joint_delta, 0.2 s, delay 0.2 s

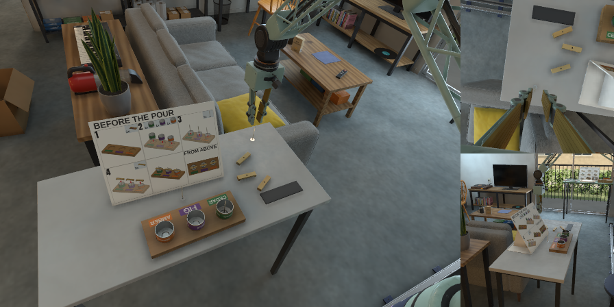R joints -3 54 85 1 42 1, 915 49 136, -2 1 -100, -3 100 1, 28. Torso joints 260. Base. Camera 172 569 872, 59 -33 -73, -41 -91 8

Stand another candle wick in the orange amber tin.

R503510499491480504500 B500500500
